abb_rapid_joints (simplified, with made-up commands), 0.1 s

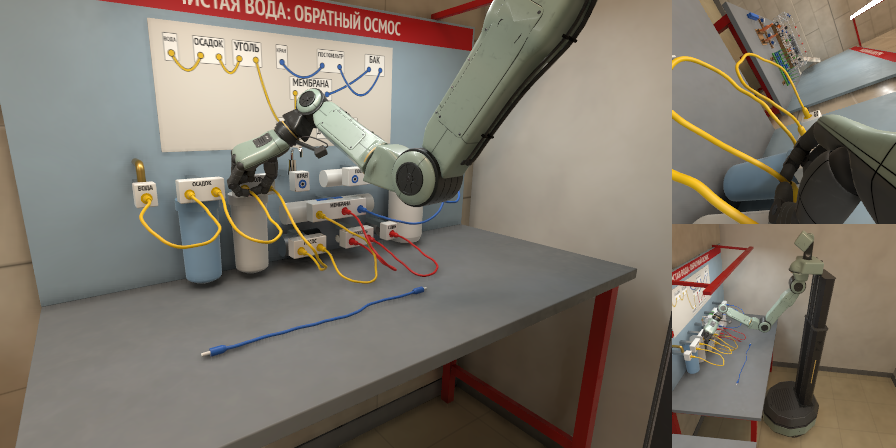R joints 8 28 91 37 -84 -82, 742 34 234, 47 -6 -88, 28 95 9, 0, tips 23 44 128, 26 63 129, 8 54 76, -14 52 68. Torso joints 733. Base. Camera -41 609 396, 64 -73 -24, -76 -65 -1
MoveAbsJ [8.0,27.6,90.6,37.1,-84.0,-82.0], v10, fine, tool0;
g_MoveTo 0.0;
Set_thumb [22.8,43.7,127.5];
Set_index [25.7,62.6,129.4];
Set_middle [7.9,54.3,76.0];
Set_ring [-13.6,52.0,67.8];
Set_torso [733.2];
Set_base [0.0,0.0,0.0];

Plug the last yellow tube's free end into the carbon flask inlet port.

MoveAbsJ [8.0,27.4,91.1,37.0,-84.0,-81.8], v20, fine, tool0;
Set_thumb [22.8,39.2,127.5];
Set_index [24.1,72.6,129.3];
Set_middle [8.0,53.6,85.8];
Set_ring [-13.6,49.8,76.1];
Set_base [0.2,0.0,0.0];
